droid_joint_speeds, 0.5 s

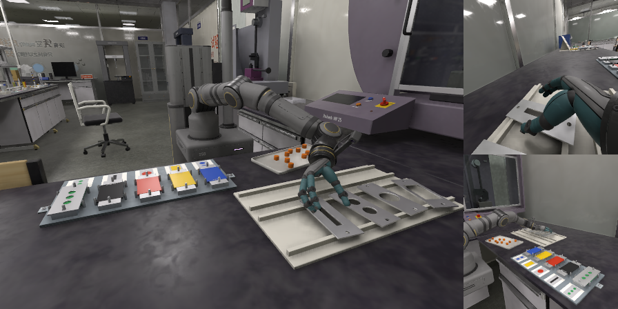R joints -9 73 28 46 77 -70 -11, 733 81 847, 81 -8 -57, -1 -99 12, 68, tips 13 -1 104, 17 79 106, 4 80 106. Torso joints 460. Base. Camera 1055 -261 1112, -87 34 -35, 37 93 -1

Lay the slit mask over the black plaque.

[-0.02, 0.09, -0.02, -0.05, -0.02, 0.01, 0.06, 0.16, 0.000, 0.000, 0.000, 0.000, 0.000, 0.000, 0.000, 0.000, 0.000, 0.000, 0.000, 0.000, 0.000]
